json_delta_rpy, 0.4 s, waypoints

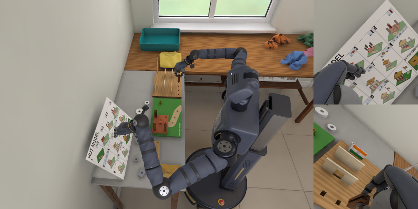R 467 -450 111, 0 0 -100, 97 25 0, 5, tips 15 31 124, 16 58 125, 7 44 67, -10 40 59, -21 40 54. L 574 242 243, 0 0 -100, -100 0 0, 96, tips 15 12 123, 21 -106 124, 4 -106 125, -13 -107 122, -28 -104 102. Base. Camera 201 717 1187, 24 -59 -77, -94 -33 -4

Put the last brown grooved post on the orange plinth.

{"right": {"position": {"x": -7.2, "y": 94.2, "z": 13.6}, "rotation": {"roll": -0.2, "pitch": 0.0, "yaw": 0.1}, "grip": 0.00, "thumb": {"thumb_x": 1.1, "thumb_y": 13.8, "thumb_z": -4.3}, "index": {"index_x": 2.3, "index_y": -14.1, "index_z": -5.0}, "middle": {"middle_x": 0.0, "middle_y": 0.1, "middle_z": -4.0}, "ring": {"ring_x": -0.5, "ring_y": 1.4, "ring_z": -2.2}, "little": {"little_x": 0.2, "little_y": 0.6, "little_z": -1.8}}, "left": {"position": {"x": 0.0, "y": 0.4, "z": -0.1}}, "base": {"forward": 0.2, "left": 0.0, "turn_left": 0.0}}
